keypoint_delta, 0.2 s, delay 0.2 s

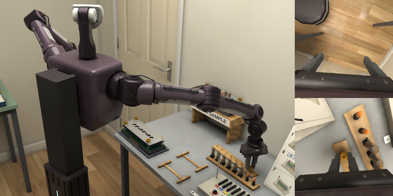R 498 903 1180, 0 100 0, -97 0 -24, 20. L -449 775 1740, 0 100 0, -77 0 64, 110. Base. Camera 1741, 0 42 91, 100 -1 0

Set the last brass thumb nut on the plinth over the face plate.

R473441512490499497509499502 L500500500499500499499500499 B500500500
